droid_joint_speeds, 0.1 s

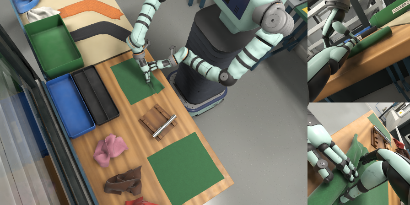R joints 62 18 -60 50 110 -64 -42, 534 3 819, 0 0 -100, 6 100 0, 81, tips 13 -11 103, 18 89 104, 3 90 105. L joints 42 18 -82 83 -10 -80 142, 464 -25 770, 48 -27 -84, -88 -14 -46, 24, tips 47 -88 62, 22 -120 81, 3 -128 87. Torso joints 293. Base. Camera 900 562 1938, -27 -31 -91, -87 49 8

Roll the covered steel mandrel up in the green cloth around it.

[0.01, -0.02, 0.01, -0.05, 0.02, -0.01, -0.04, 0.00, 0.000, 0.000, 0.000, 0.000, 0.000, 0.000, 0.000, 0.000, 0.000, 0.02, -0.01, 0.01, -0.03, 0.00, 0.03, -0.01, 0.89, 0.000, 0.000, 0.000, 0.000, 0.000, 0.000, 0.000, 0.000, 0.000, 0.000, 0.000, 0.000, 0.00]
